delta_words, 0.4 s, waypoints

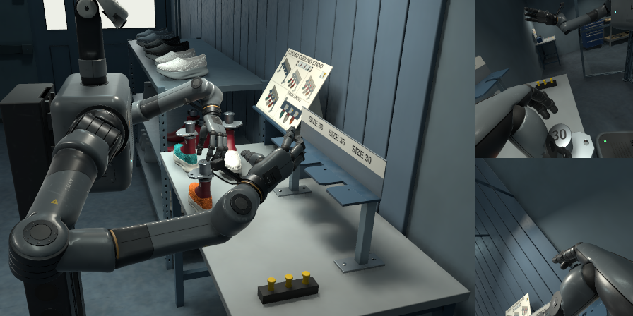R 80 385 1006, -6 -4 100, 92 -40 4, 96, tips 17 -13 122, 29 106 124, 6 107 125, -18 107 121. L -96 605 1486, -27 93 -26, -54 8 84, 61, tips 17 -8 124, 27 -86 125, 6 -86 125, -16 -87 121. Base. Camera 834, 1 38 92, 100 -2 0

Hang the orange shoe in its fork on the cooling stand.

R right 0 L left 1 down 33 near 3 tipaway 0 close 8t500497500i500505500m500507500r500506500 B500500500
